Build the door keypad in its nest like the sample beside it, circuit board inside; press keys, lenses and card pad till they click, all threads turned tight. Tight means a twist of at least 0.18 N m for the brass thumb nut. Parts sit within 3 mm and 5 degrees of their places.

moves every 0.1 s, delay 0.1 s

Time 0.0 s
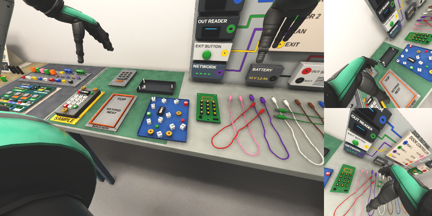C542 R564535343500600501554499584096t515488623i521606624m504606625r487607622l472604602e591522254 L441538365500600500447500416096t515512623i521394624m504394625r487393622l472396602e394551300

hold
R500496499e500492498 L500496499
R499488499e500476493 L499488499e504496504
R499478499e498464490 L499479499e507490506
R500474498501500500500e496461490 L499475499501500500500e506484505
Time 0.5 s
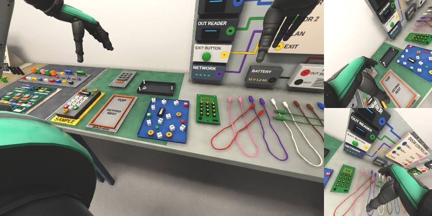C541 R564533343500600501554499584096t515488623i521606624m504606625r487607622l472604602e591520254 L442537366500600500446500416096t515512623i521394624m504394625r487393622l472396602e395552301

R500475499e496465491 L500476499e504481503
R501481500500500500500e496471494 L501481499e505484503
R501486501e497473494 L501485501e506488502
Re499481495 L501493502e507496502
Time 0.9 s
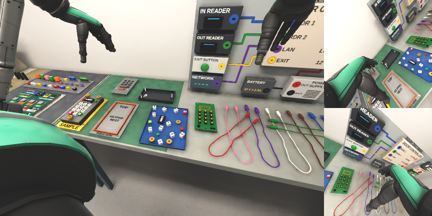C540 R566533346501600501554499584096t515488623i521606624m504606625r487607622l472604602e591515253 L444537368500600501446501416096t515512623i521394624m504394625r487393622l472396602e399555306

R501500501 Le505501502
L501502500499500500500
L500500500
hold
